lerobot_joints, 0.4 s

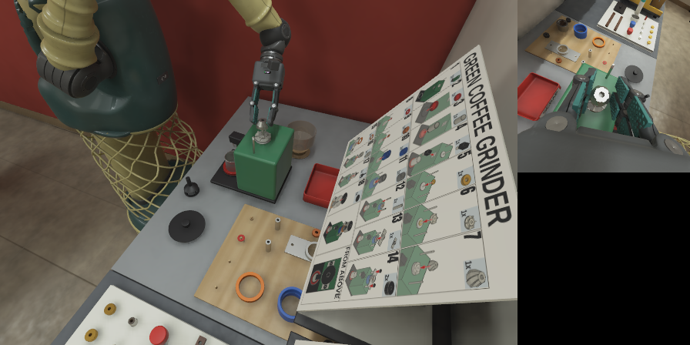R joints 151 -6 25 114 -56 -70 144, 649 -143 1028, 11 -73 -68, -99 -15 0, 34. Torso joints 558. Camera 879 -715 1491, -26 61 -75, 93 37 -2
{"j1.pos": 151.0, "j2.pos": -6.0, "j3.pos": 25.2, "j4.pos": 113.5, "j5.pos": -56.5, "j6.pos": -70.2, "j7.pos": 143.7, "grip.pos": 31, "t1.pos": 557.6}

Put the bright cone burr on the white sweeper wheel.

{"j1.pos": 151.1, "j2.pos": -6.2, "j3.pos": 25.4, "j4.pos": 113.6, "j5.pos": -56.2, "j6.pos": -70.3, "j7.pos": 143.8, "grip.pos": 21, "t1.pos": 557.7}
